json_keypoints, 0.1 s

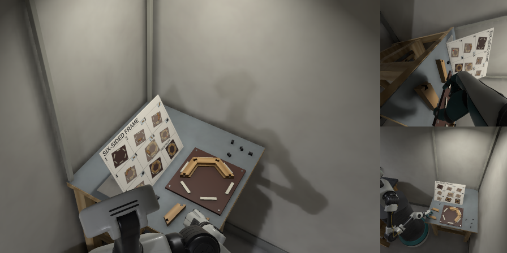R 298 -346 54, 40 -51 -77, 79 61 0, 32, tips 15 14 125, 15 79 125, 6 43 74, -10 41 66, -22 39 60. Base. Camera -417 68 1390, 65 -30 -70, -36 -93 7
{"arm": {"points": [250.2, -285.6, 146.2, 277.0, -362.3, 54.2, 318.3, -330.1, 54.3], "thumb": [15.4, 14.0, 124.6], "index": [15.3, 79.3, 125.1], "middle": [6.1, 43.4, 73.9], "ring": [-9.7, 40.5, 65.5], "little": [-21.5, 38.8, 59.5]}, "base": [0.0, 0.0, 0.000]}

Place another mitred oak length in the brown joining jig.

{"arm": {"points": [249.8, -287.3, 140.4, 276.6, -364.0, 48.3, 317.9, -331.9, 48.5], "thumb": [15.5, 13.5, 124.6], "index": [15.3, 80.1, 125.1], "middle": [6.0, 43.4, 74.0], "ring": [-9.8, 40.7, 65.3], "little": [-21.1, 39.1, 59.6]}, "base": [0.1, -0.1, -0.001]}
